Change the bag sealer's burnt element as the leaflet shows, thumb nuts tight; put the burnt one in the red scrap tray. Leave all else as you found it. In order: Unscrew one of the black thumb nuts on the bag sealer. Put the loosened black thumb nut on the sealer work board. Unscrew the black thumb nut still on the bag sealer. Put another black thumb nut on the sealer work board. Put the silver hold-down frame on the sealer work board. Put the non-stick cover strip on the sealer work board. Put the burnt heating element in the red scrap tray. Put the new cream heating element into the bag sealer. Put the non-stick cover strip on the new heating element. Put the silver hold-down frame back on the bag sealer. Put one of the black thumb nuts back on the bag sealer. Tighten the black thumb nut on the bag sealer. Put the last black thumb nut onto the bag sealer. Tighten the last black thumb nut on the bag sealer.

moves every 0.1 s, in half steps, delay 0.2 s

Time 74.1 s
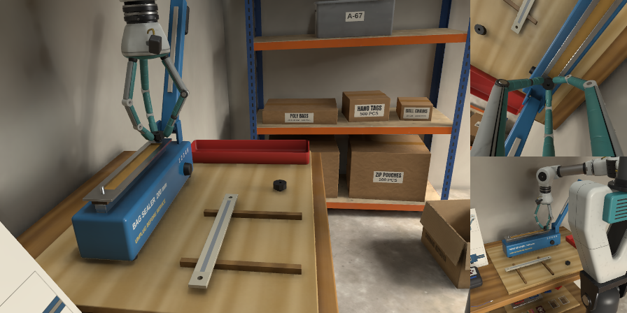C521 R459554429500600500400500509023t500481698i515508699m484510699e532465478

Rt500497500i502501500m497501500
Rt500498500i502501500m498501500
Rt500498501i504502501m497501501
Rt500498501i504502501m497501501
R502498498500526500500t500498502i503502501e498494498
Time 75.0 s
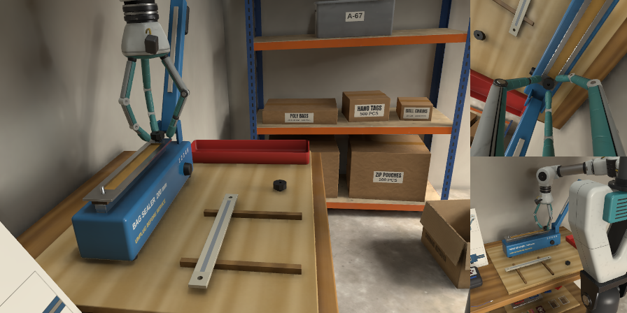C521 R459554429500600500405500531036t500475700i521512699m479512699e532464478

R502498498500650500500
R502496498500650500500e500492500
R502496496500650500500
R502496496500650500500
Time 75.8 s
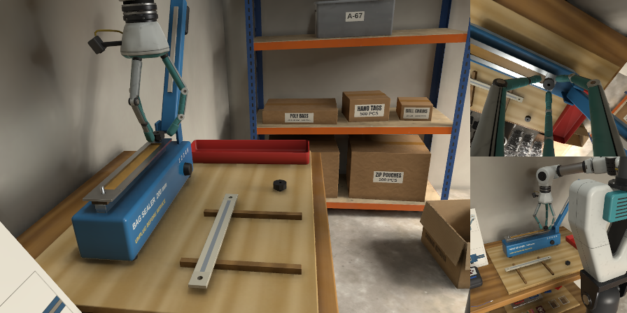C521 R459554429500600500546500589037t500475699i521512699m478513699e532462477

R502496496500650500500
R502498496500650500500
R502498498500650500500
R502498498500650500500
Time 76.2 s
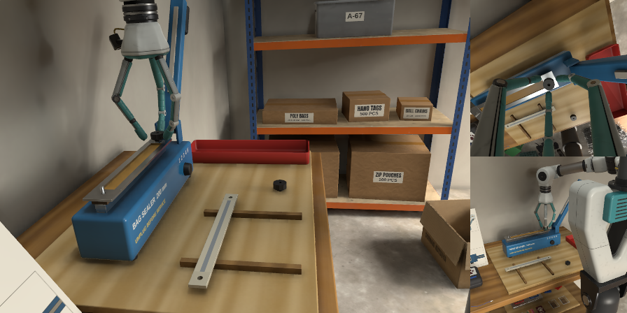C521 R459554429500600500595500532037t500475699i521512699m478513699e532460477

R502496498500650500500e497488494
R502496496500652500500
R502496496500652500500
R502498496500652500500
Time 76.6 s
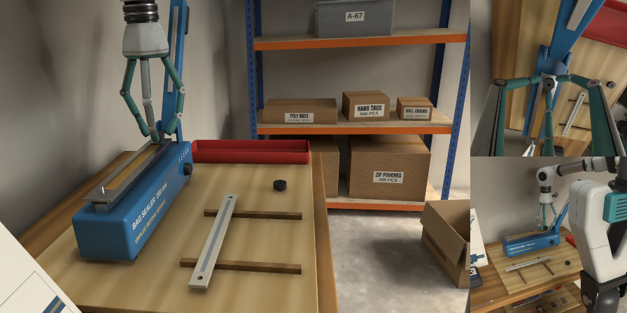C521 R459554429500600500579500439037t500475699i521512699m478513699e532458476

R502498498500650500500
R502498498500650500500e497486492
R502498498500650500500
R502496498500624500500
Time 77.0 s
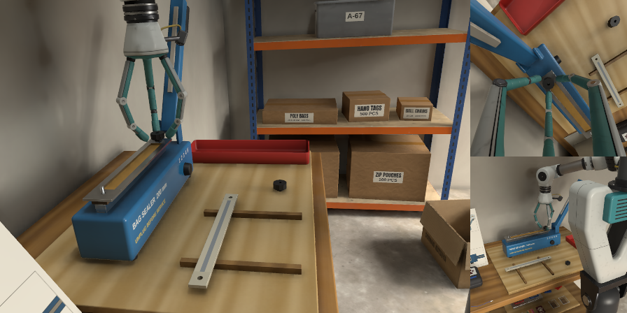C521 R459554429499600500514500401037t500475699i521512699m478513699e531456475

R502496498500578500500
hold
hold
hold
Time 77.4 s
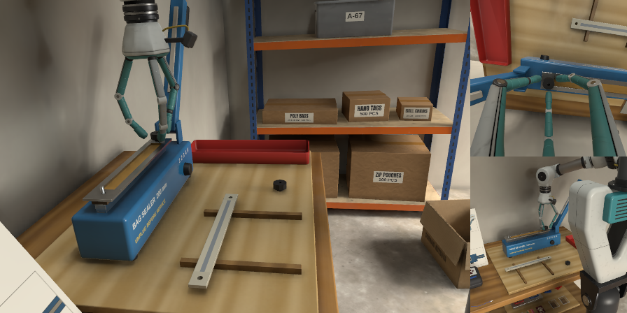C521 R459554429500600500442500419037t500475699i521512699m478513699e531454474

hold
hold
hold
R502500496
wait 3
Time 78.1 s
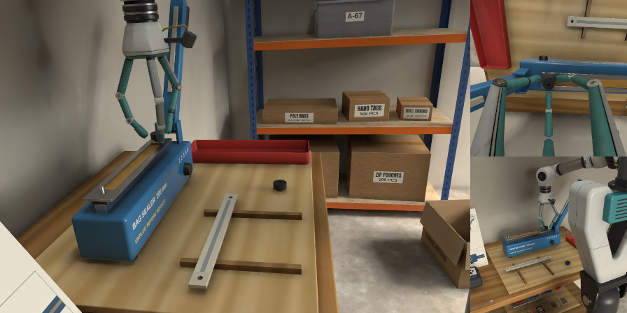C521 R459554429500600500440500420037t500475699i521512699m478513699e531454474

Rt500503500i498499500m502498500
Rt500505500i496498500m504497500
Rt500505500i496498500m504497500
Rt500505500i496498500m504498500
Rt500506498i493496498m508496498
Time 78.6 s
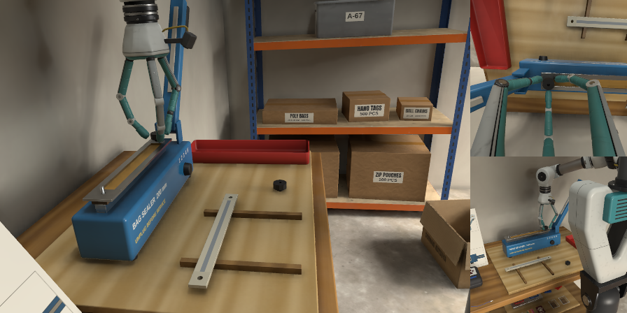C521 R459555429500600500440500420029t500480699i518510699m482510699e531454474

Rt500520493i476486490m525486490
R500498498500492500500t500527489i467481484m533481484
R500496496500452500500t500524490i469482485m531482485
R500496496500406500500t500523491i470484486m530484486
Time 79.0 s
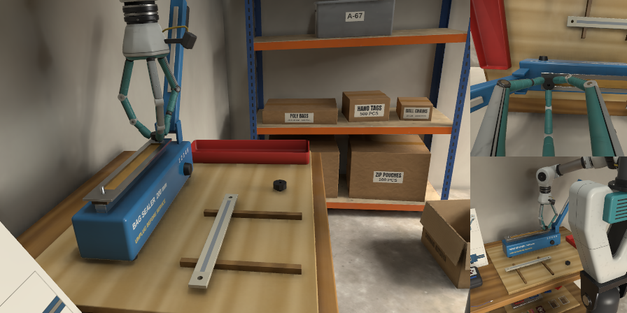C521 R459555429500600500440500420020t500484698i515508698m485508699e531454474

R500496496500370500500
R500496496500354500500t500524491i469482485m532484485
R500496496500348500500
R500496496500348500500e502512504
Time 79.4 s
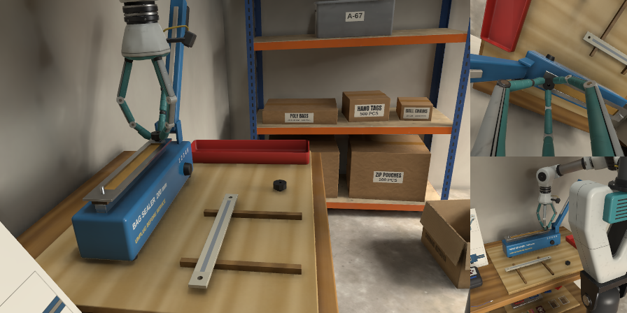C521 R459555429500600500489500401020t500484698i514508698m485507699e531455475

R500496496500348500500
R502496496500348502500t500523491i470483485m531484485
R502496496500348502500
R502496496500350500500
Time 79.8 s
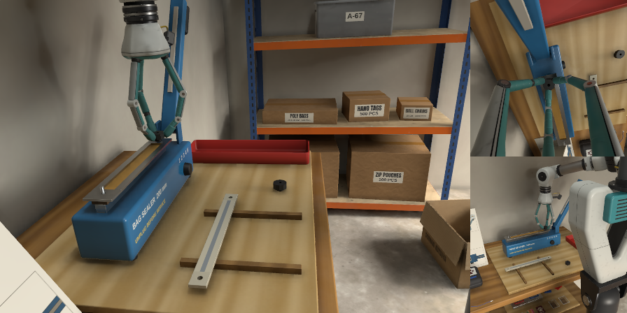C521 R459555429500600500577500436020t500484698i515508698m485508699e531458476

R502496496502350500500i469482485m532483485
R502496496502350500500t500524491i468482484m533483484
R502496496500348502500e503510506
R502496496500348500500
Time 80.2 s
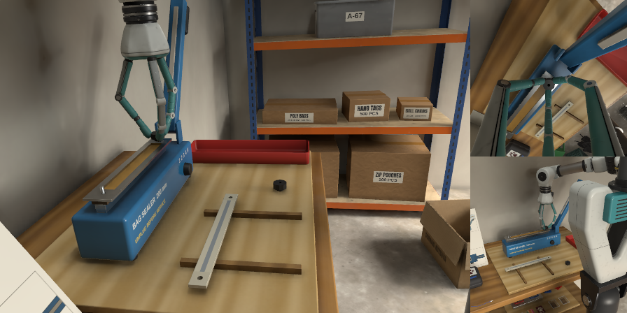C521 R459555429500600500598500518020t500485698i514508698m485508699e532461476

R502496496500348500500
R502496496500350500500
R502496498500350502500
R502496498500350502500t500522492i469482485
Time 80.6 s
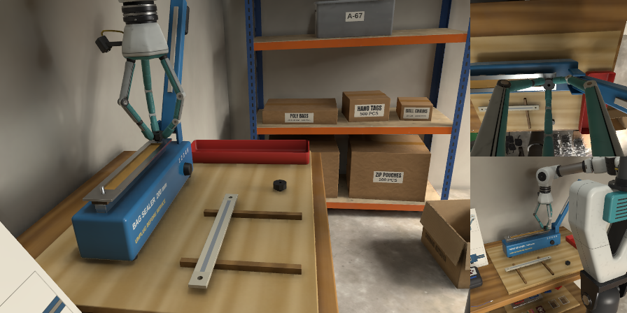C521 R459555429500600500558500582019t500485698i514508698m485508699e531462477

R502496498500348502500
R502496498500348500500m532484485e500504502
R502496498500350500500
R502496498502350500500
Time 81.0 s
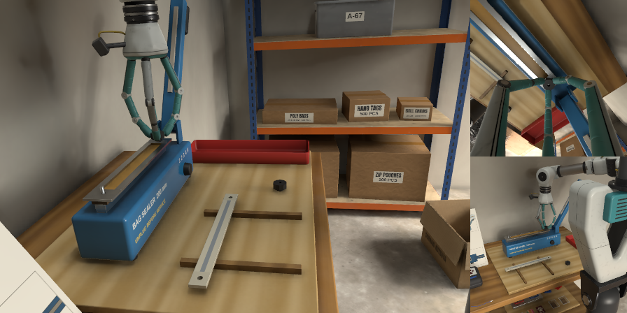C521 R459555429500600500474500597020t500485698i514508698m485508699e532464477

R500496498502350500500
R500496498500356500500
R500496498500398500500
R500496498500444500500
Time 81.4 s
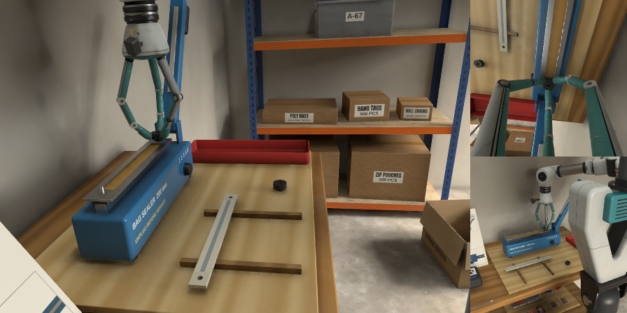C521 R459555429500600500409500542020t500484698i514508698m485508699e532464477

hold
hold
hold
Rt500522492i469483485m533485485
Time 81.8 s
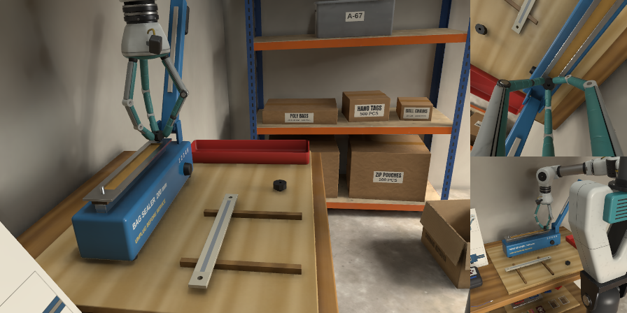C521 R459555429500600500400500508020t500484698i514508698m485508699e532465478

Rt500511497i484491494m517492494
Rt500501500i499500500m500500501
Rt500499500i501500500m499500500
Rt500499500i501501500m499501500
Rt500499499i501501499m499501499
Rt500499499i502501499m498501499
Rt500495500i505503500m496503500
Rt500494501i505503501m496503501
Rt500496501
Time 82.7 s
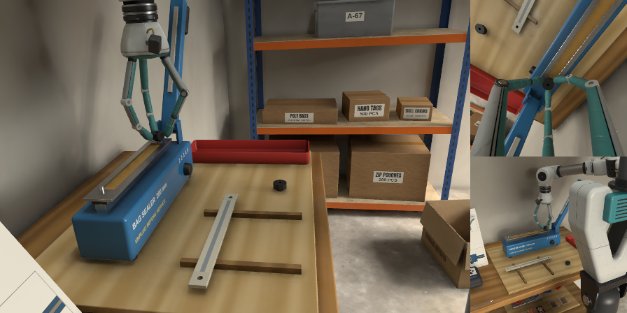C521 R459554429500600500400500508026t500480698i517509698m482509699e532465477

hold
R502498496500526500500m499501500
R502498498500574500500
R502498498500616500500m500501500e502492500
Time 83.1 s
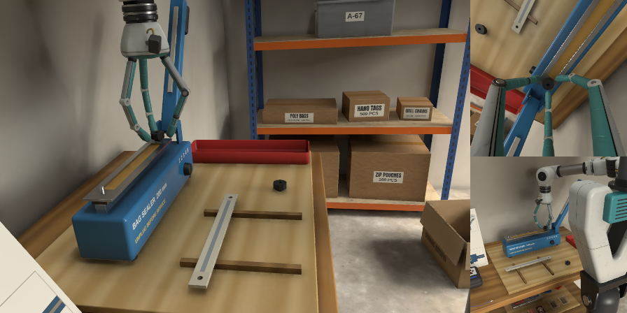C521 R459554429500600500400500508037t500475699i521512699m478512700e532465477

R502496498500640500500
R502496496500648500500
R502496496500650500500
R502498498500652502500
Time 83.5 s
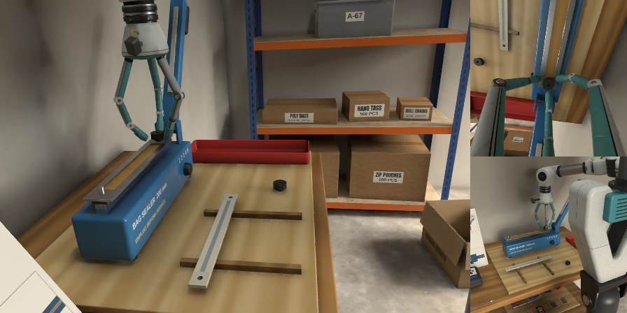C521 R459554429500600500419500558037t500475699i521512699m478513700e532464477

R502496498500652502500
R502496498500650500500
R502496496500650500500
R502498498500650500500
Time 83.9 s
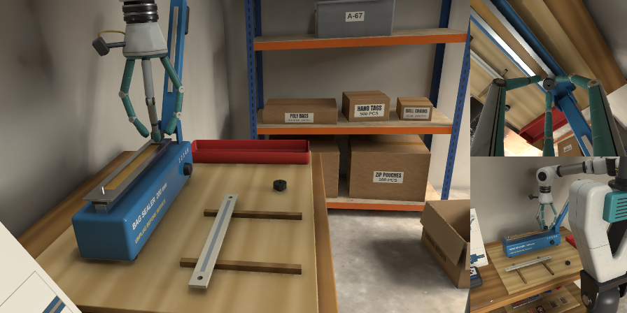C521 R459554429500600500493500600037t500475699i521512699m478513700e532463477

R502498498500652500500
R502498498500652500500
R502498498500650500500e499480494
R502498496500650500500
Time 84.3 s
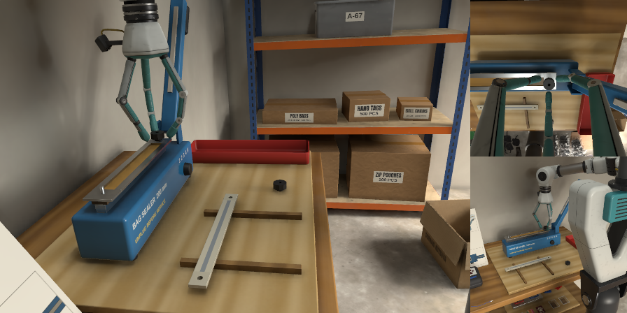C521 R459554429500600500572500569037t500475699i521512699m478513700e532462477

R500496496500650500500
R502496496500652500500
R500496498500652500500
R502498498500650500500
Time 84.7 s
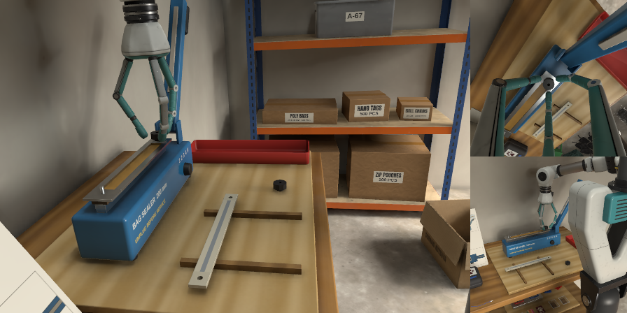C521 R459554429500600500599500489037t500475699i521512699m478513700e532459476

R502498496500650500500
R502498496500650500500e499486494
R502498498500650500500
R502496498500650500500
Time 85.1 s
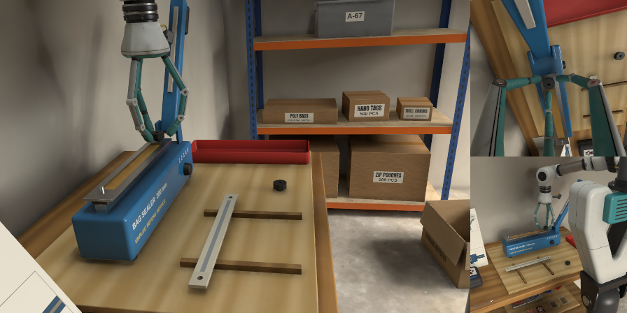C521 R459554429500600500555500416037t500475699i521512699m478513700e531458476

R502498498498652500500
R502498498498626500500
R502498498500578500500
R502496496500534500500
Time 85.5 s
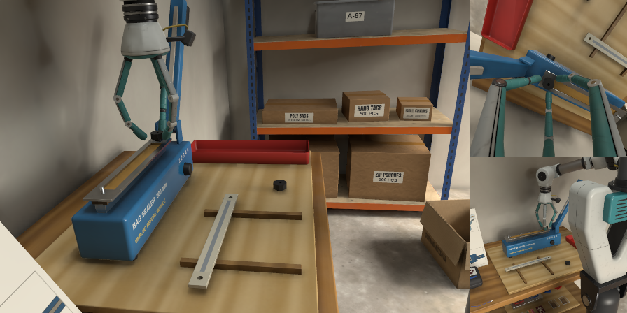C521 R459554429500600500460500408037t500475699i521512699m478513700e531455475

hold
hold
hold
Rt500502501i499499501m502498500
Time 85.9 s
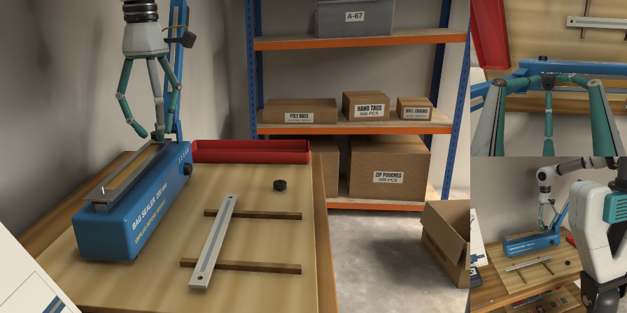C521 R459554429500600500440500420037t500475699i521512699m478513700e531454474

Rt500504501i497498501m504497500
Rt500505500i496498500m504497500
Rt500506500i495497500m504498500
Rt500507498i492496498m507496498
Rt500519493i476486490m524487490
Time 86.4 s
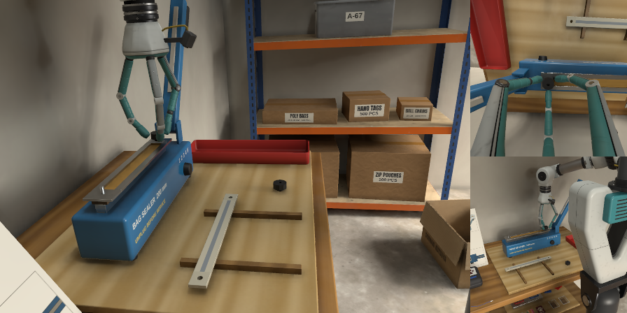C521 R459554429500600500440500420030t500479700i519511700m482510699e531454474

R500498498500492500500t500501500i499500500m501500500
R500498496500452500500t500501500i498499500m501499500
R502498496500404500500t500509498i488493496m510494497
R502498498502368500500t500518494i479487491m521489492
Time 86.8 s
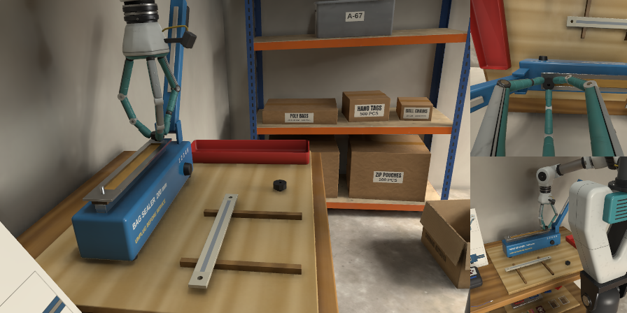C521 R459554429500600500442500419023t500482699i515509699m485509699e531455475

R502498498502354500500t500519493i479485490m523489491e503512506
R502498498502350500500t500515495i483487493m519492493
R502496498500350500500t500512496i486487494m516493494
R502496498500350500500t500511497i487488495m515494495
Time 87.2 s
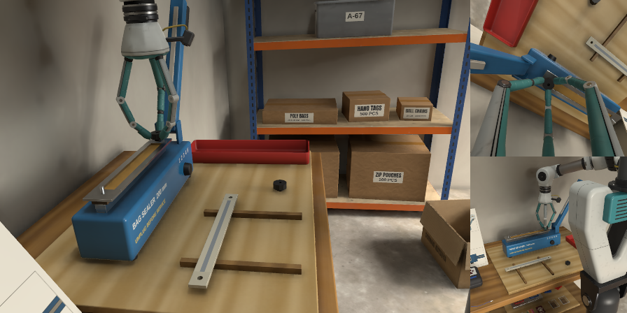C521 R459554429500600500500500400020t500483699i513510699m485507699e531456475

R502496498500350500500i488488495m514494495
R502498498500348500500t500510497m513494495
R502498498500348500500t500509497i489489495m512495496e498510500
R500498498500348502500i490490495m511496496
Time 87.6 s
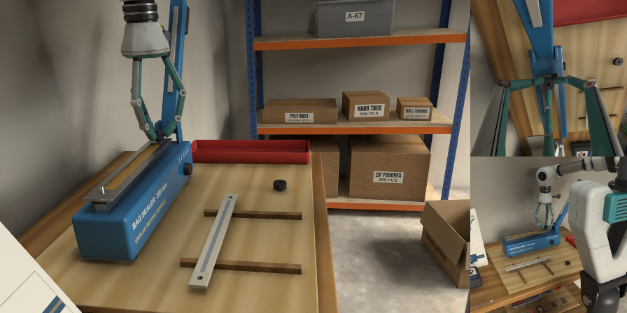C521 R459554429500600500583500445021t500483699i514509699m486508699e532459476

R500496498500350502500
R500498496500350502500i488489495m513495496
R502498498502350500500t500512496i484486493m516492494
R502496498502348500500t500515495i481484491m519490492
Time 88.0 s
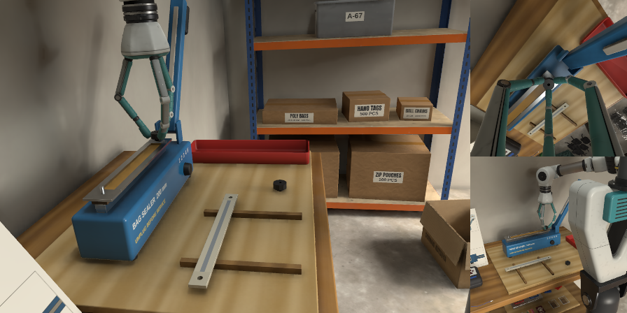C521 R459554429500600500598500519021t500483699i515509699m486509699e532460477

R500496498500348500500
R500496498500348500500
R500496498500350500500i481484491m520490492e502510504
R500496496500350502500t500516495
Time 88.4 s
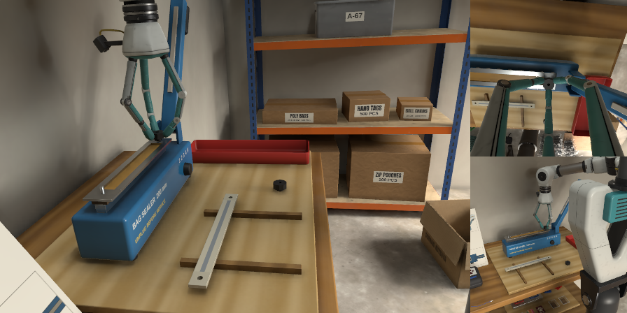C521 R459554429500600500548500588020t500483699i514509699m486508699e532462477

R500496496500350500500i480484491
R500496496500348500500m521490492
R500496496500348500500m520490492e498504500
R502496496500348500500i481484492
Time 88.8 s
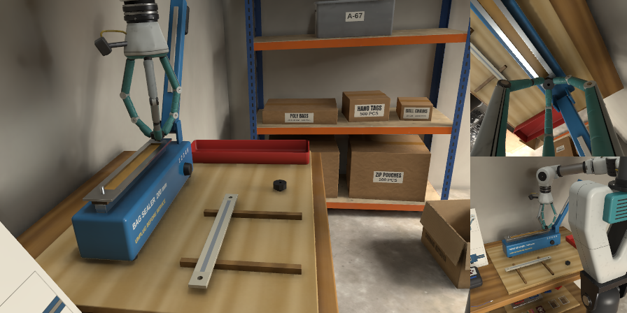C521 R459554429500600500464500593020t500483699i514509699m486508699e532464477

R502496496500358500500
R502496496500398500500t500515495i482484492m519491493
hold
R502496496500480500500t500514495i483485492m518492493
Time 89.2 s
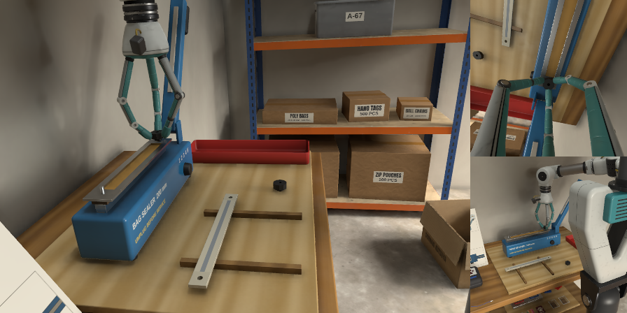C521 R459554429500600500403500523020t500483699i514509699m486508699e532465478

hold
hold
Rt500516495i481483491m520490492
Rt500508498i490491496m510495497
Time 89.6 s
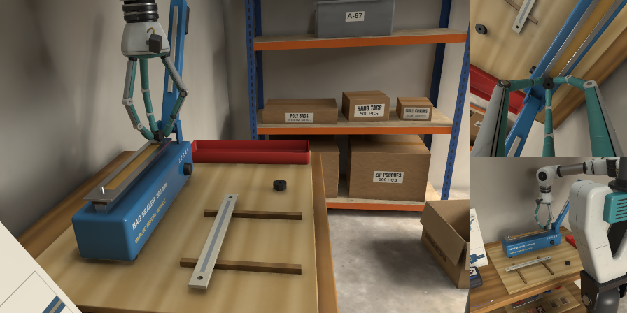C521 R459554429500600500400500508020t500483699i515509699m486508699e532465478

Rt500499500i499500500m500500501
Ri501501500m499501500
Rt500499500i502501500m499501500
Rt500498500m499501499
Rt500497500i502501500m499501500
Rt500495500i505502500m495503500
hold
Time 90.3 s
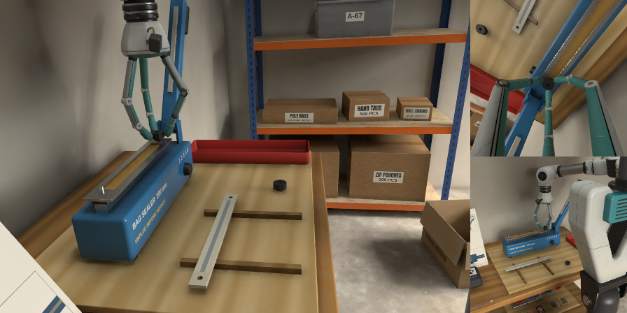C521 R459554429500600500400500508027t500479699i517510699m483510699e532465478

hold
Rt500499500
R502498498500526500500
R502498498500574500500
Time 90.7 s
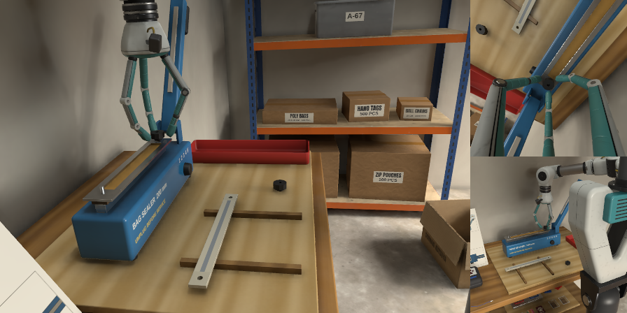C521 R459554429500600500400500508036t500476699i521512699m479513699e532465478

R502498498500616500500
R502498498500640500500
R500498498500648500500e498492498
R500496496500650500500
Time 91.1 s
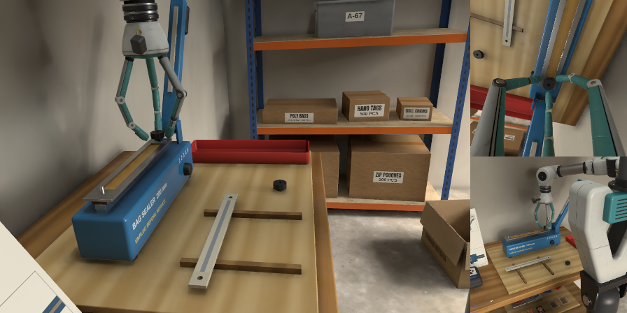C521 R459554429500600500419500558037t500475699i521512699m478513699e532465478

R500496496500652500500
R502498496500652500500
R502498498500652500500
R502498498500650500500
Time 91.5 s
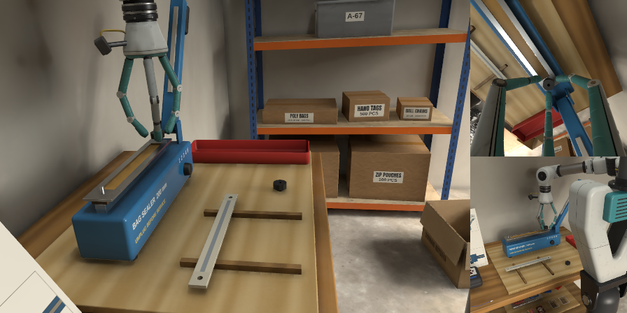C521 R459554429500600500482500598037t500475699i521512699m478513699e532463477

R502496498500650500500e500488498
R504498498500650500500
R502496496500650500500
R502498496500650500500
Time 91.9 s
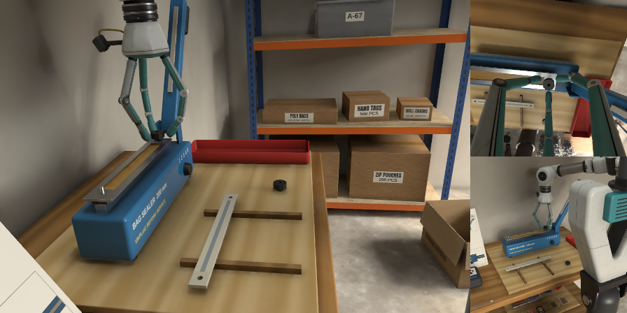C521 R459554429500600500564500577037t500475699i521512699m478513699e532462477

R502496496500652500500
R502498498500652500500
R502498498500652500500
R502498498500650500500e495488491
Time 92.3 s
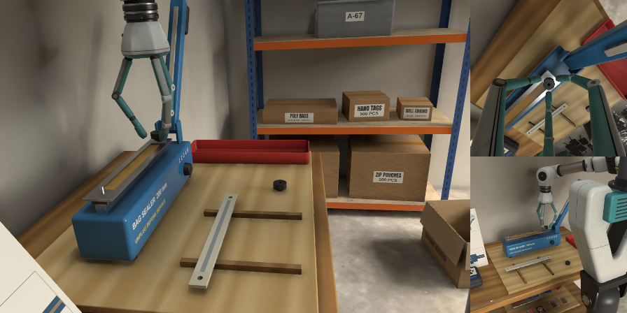C521 R459554429500600500599500488037t500475699i521512699m478513699e532460477

R502498496500650500500
R502496496500650500500
R502498496500650500500
R502498498500650500500
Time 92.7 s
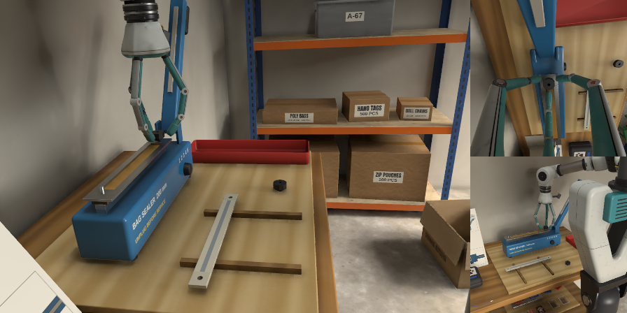C521 R459554429499600500563500423037t500475699i521512699m478513699e532458476

R500496498498650500500
R502496498500652500500e500488496
R502496498500626500500
R502498498500578500500
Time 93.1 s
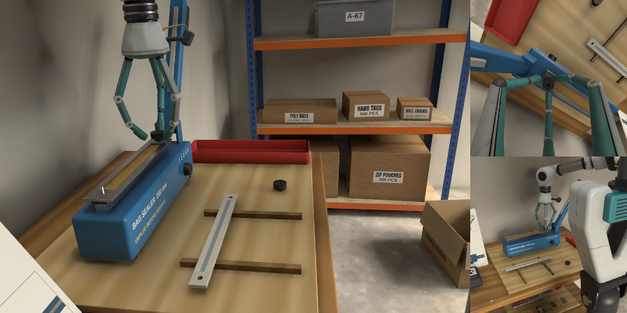C521 R459554429499600500481500402037t500475699i521512699m478513699e531456475

R500498498500534500500
hold
hold
hold
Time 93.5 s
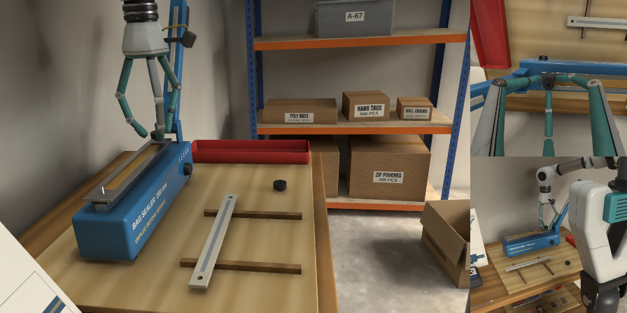C521 R459554429500600500440500420037t500475699i521512699m478513699e531454474

Rt500502500i498499500m502499500
Rt500504500i496498500m504498500
Ri496498500m504498500
Rt500504500i496498500m504498500
Rt500504500i497498500m503498500
Rt500511497i485491495m515491495
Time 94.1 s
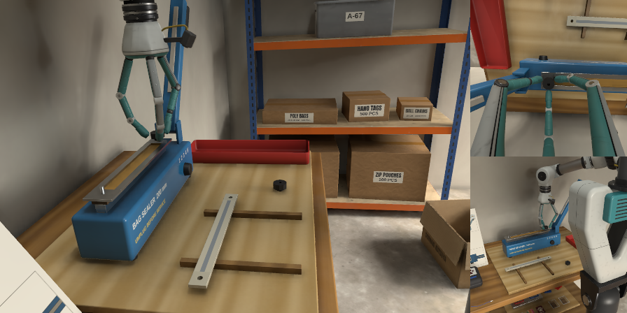C521 R459554429500600500440500420028t500479699i518510699m482511699e531454474

Rt500527489i465480483m534480483
Rt500528488i464479481m534480482
R502496498500492500500t500523491i470482485m529482486
R502496496500452500500t500521492i473484487m527483487
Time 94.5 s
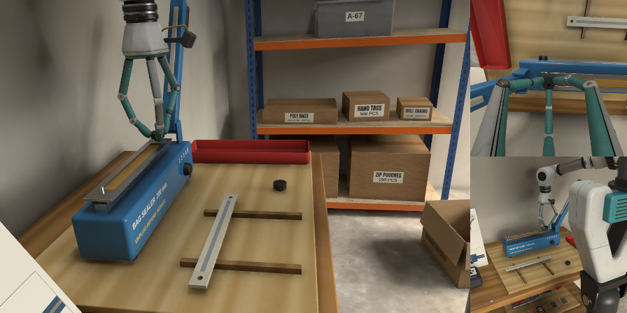C521 R459554429500600500440500420020t500483698i514508699m487509698e531454474

R502496496500404500500i471483486m528482486
R502496496500368500500i472483486
R502496498500354500500i473483487m527483487e500516504
R502496498500350500500t500523491i471482485m530482485
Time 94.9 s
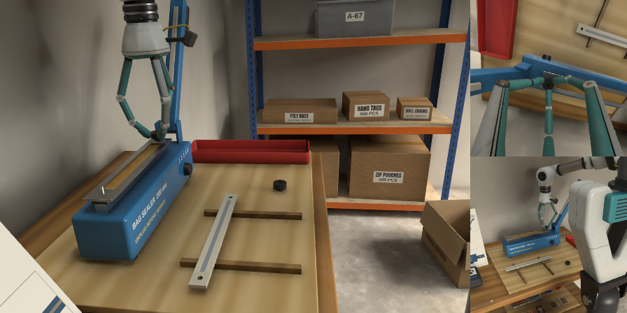C521 R459554429500600500479500402020t500483698i513508698m486509698e531456475

R502496498500350500500t500527489i467480482m534479482
R502496496500350502500t500529488i463478480m537477480
R502496496502350502500t500529488m537477479
R502496496502348502500i463477479e500510502
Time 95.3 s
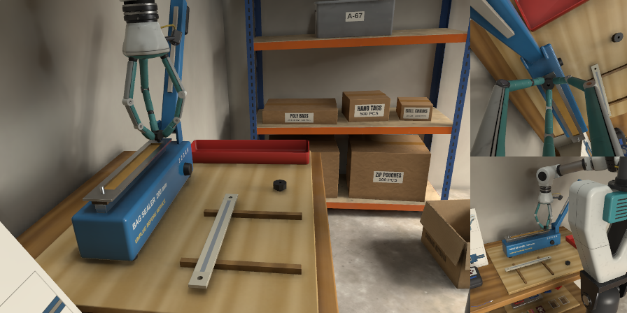C521 R459554429500600499552499415019t500483698i513508698m486509698e531458476

R500496496502348500500
R500496496500348500500i463478480
R500496496500348500500
R502496496500350500500
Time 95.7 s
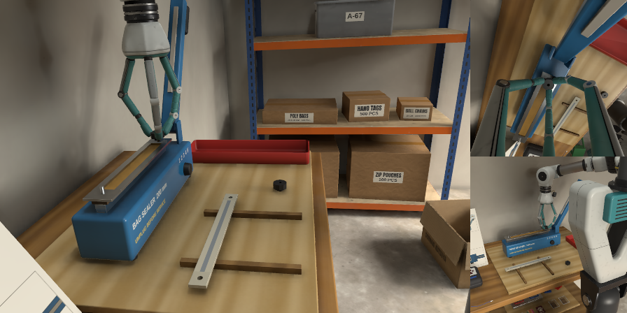C521 R459554429500600500600500497019t500484698i514508698m487509698e532460476

R502496496500350502500i462477479m537475479
R502496496500350502500e502510504
R502496496500348502500
R502496496500348500500
